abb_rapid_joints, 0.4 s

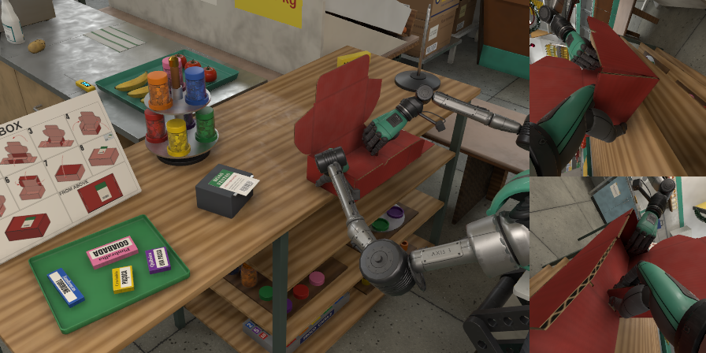R joints 53 36 -36 76 89 -66 -84, 616 -157 908, 44 15 -89, -3 99 16, 0, tips 16 33 123, 20 47 124, 4 44 124, -12 43 119, -28 49 109. L joints 57 30 -48 82 72 -56 -73, 629 69 912, 58 -3 -82, 4 100 -1, 22, tips 15 -29 124, 21 -65 125, 4 -65 125, -12 -66 121, -27 -68 109. Torso joints 256. Base. Camera -114 1103 1820, 56 -60 -58, -73 -68 -1
T_ROB_R: MoveAbsJ [52.6,35.7,-36.1,76.2,88.5,-65.5,-83.8], vmax, fine, tool0;
T_ROB_R: g_MoveTo 0.0;
T_ROB_R: Set_thumb [15.9,33.0,123.2];
T_ROB_R: Set_index [20.4,47.0,124.5];
T_ROB_R: Set_middle [4.5,43.6,124.0];
T_ROB_R: Set_ring [-11.5,42.7,119.3];
T_ROB_R: Set_little [-27.9,49.3,109.1];
T_ROB_L: MoveAbsJ [57.1,29.8,-47.5,82.1,71.6,-55.8,-72.7], vmax, fine, tool0;
T_ROB_L: g_MoveTo 21.8;
T_ROB_L: Set_thumb [15.1,-28.5,124.1];
T_ROB_L: Set_index [20.8,-65.1,125.4];
T_ROB_L: Set_middle [3.9,-65.5,124.7];
T_ROB_L: Set_ring [-12.2,-65.9,121.2];
T_ROB_L: Set_little [-27.3,-68.2,109.5];
Set_torso [256.3];
Set_base [0.0,0.0,0.0];

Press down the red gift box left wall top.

T_ROB_R: MoveAbsJ [52.1,35.1,-36.5,74.8,88.7,-65.6,-84.9], vmax, fine, tool0;
T_ROB_R: Set_thumb [19.8,66.6,107.2];
T_ROB_R: Set_index [18.3,28.2,114.2];
T_ROB_R: Set_middle [5.2,36.4,119.3];
T_ROB_R: Set_ring [-11.4,42.3,119.1];
T_ROB_R: Set_little [-27.9,49.2,109.1];
T_ROB_L: MoveAbsJ [64.5,25.3,-48.8,73.1,75.1,-67.8,-69.9], vmax, fine, tool0;
T_ROB_L: g_MoveTo 52.8;
T_ROB_L: Set_thumb [15.1,-13.5,124.1];
T_ROB_L: Set_index [21.4,-83.0,125.1];
T_ROB_L: Set_middle [3.9,-80.4,124.7];
T_ROB_L: Set_ring [-12.2,-81.2,121.3];
T_ROB_L: Set_little [-27.4,-82.3,109.6];
Set_torso [255.1];
